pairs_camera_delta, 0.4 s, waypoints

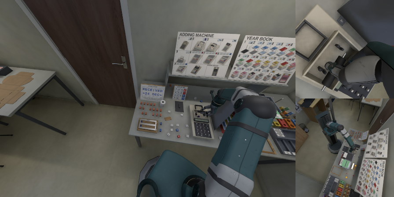R 453 124 827, -68 45 58, 70 64 33, 0, tips 51 49 116, 21 47 121, 6 38 105. Base. Camera 851, 0 -59 -81

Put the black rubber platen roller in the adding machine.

position x=+10 y=+10 z=+16 rotation rx=-0.2 ry=+0.2 rz=+0.7 thumb thumb_x=-2 thumb_y=+0 thumb_z=+0 index index_x=+0 index_y=+0 index_z=+0 middle middle_x=+0 middle_y=+0 middle_z=+0 | base forward=+0 left=+0 turn_left=+0.0
